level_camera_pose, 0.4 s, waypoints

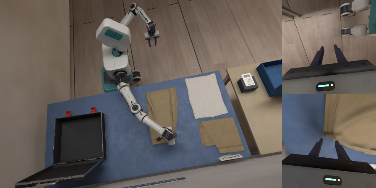R 92 1490 205, 21 97 9, -16 -6 99, 54. L -53 1443 1080, 0 100 0, -99 0 -16, 44. Base. Camera 1556, -11 92 36, 99 12 0
R523873301521597509484494599054 L487861520500600500401500484044 B500500500

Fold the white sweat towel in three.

R512873299514598511484492598064
